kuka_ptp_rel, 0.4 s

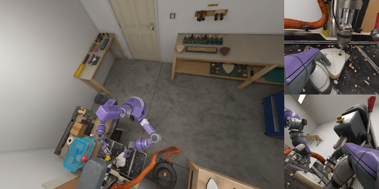R joints 58 37 -25 109 103 -35 -44, 537 -30 284, 38 75 -54, 26 48 84, 96, tips 15 -13 123, 21 106 124, 4 106 125, -13 107 122. L joints 140 62 -119 127 55 -41 107, 507 118 224, 7 -58 -81, -98 -18 5, 56, tips 15 2 124, 15 -95 126, 6 -43 74, -10 -40 66. Torso joints 418. Base. Camera 180 548 1553, -30 -31 -90, -30 93 -21

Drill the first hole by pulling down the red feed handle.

L: GRIP(56.0)
